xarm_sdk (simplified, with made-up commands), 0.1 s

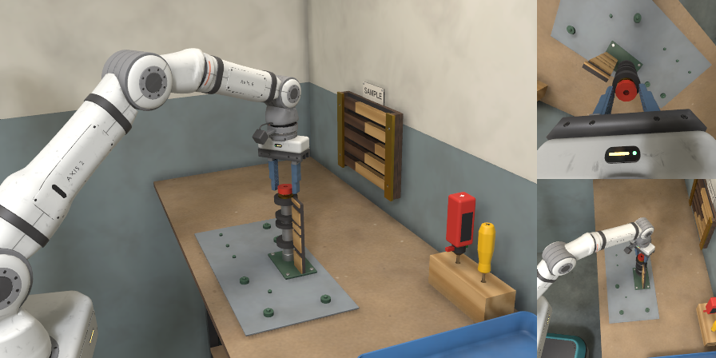R 587 426 1022, 0 0 -100, -80 61 0, 44. Base. Camera 424 -828 1520, 9 93 -35, 99 -12 -5
arm.set_servo_cartesian([586.6, 426.5, 1022.2, -179.9, -0.1, -127.3])
arm.set_gripper_position(343)
base.move(0.0, 0.0, 0.0)

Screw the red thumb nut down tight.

arm.set_servo_cartesian([586.7, 426.6, 1022.1, -179.9, -0.1, -127.3])
arm.set_gripper_position(297)
base.move(0.2, 0.0, 0.0)
